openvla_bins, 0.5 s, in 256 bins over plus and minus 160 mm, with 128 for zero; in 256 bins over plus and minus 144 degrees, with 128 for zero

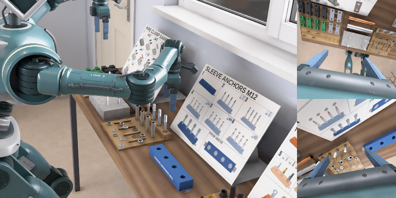R 78 8 1466, -4 91 42, 14 42 -90, 110. L -204 -287 1682, -3 91 42, 40 40 -82, 110. Base. Camera 1547, 4 -91 -42

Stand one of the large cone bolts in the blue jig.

127 143 135 128 128 128 152 128 128 128 128 128 128 255 128 128 128
